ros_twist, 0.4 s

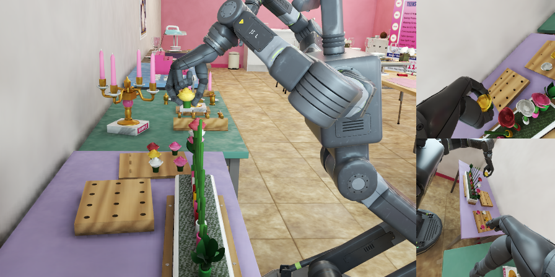R 290 -329 397, 0 0 -100, 50 86 0, 96, tips 15 -12 123, 21 106 124, 4 106 125, -13 107 122, -28 104 102. L 463 283 297, 4 9 -100, -100 1 -4, 19, tips 16 -28 124, 24 -62 125, 6 -61 124, -10 -42 58, -22 -41 52. Base. Camera 385 1259 501, 2 -96 -29, -100 -3 3

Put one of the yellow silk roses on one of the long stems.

right_twist: {linear: {x: -0.001, y: 0.001, z: 0.001}, angular: {x: 0.00, y: 0.00, z: 0.00}}
right_gripper: {position: 0.096}
right_thumb: {thumb_x: 0.000, thumb_y: 0.000, thumb_z: 0.000}
right_index: {index_x: 0.000, index_y: 0.000, index_z: 0.000}
right_middle: {middle_x: 0.000, middle_y: 0.000, middle_z: 0.000}
right_ring: {ring_x: 0.000, ring_y: 0.000, ring_z: 0.000}
right_little: {little_x: 0.000, little_y: 0.000, little_z: 0.000}
left_twist: {linear: {x: -0.076, y: 0.115, z: 0.005}, angular: {x: 0.02, y: 0.00, z: -0.12}}
left_gripper: {position: 0.004}
left_thumb: {thumb_x: 0.000, thumb_y: 0.000, thumb_z: 0.000}
left_index: {index_x: 0.000, index_y: 0.000, index_z: 0.000}
left_middle: {middle_x: 0.000, middle_y: 0.000, middle_z: 0.000}
left_ring: {ring_x: 0.000, ring_y: 0.000, ring_z: 0.000}
left_little: {little_x: 0.000, little_y: 0.000, little_z: 0.000}
cmd_vel: {linear: {x: 0.000, y: 0.000}, angular: {z: 0.000}}
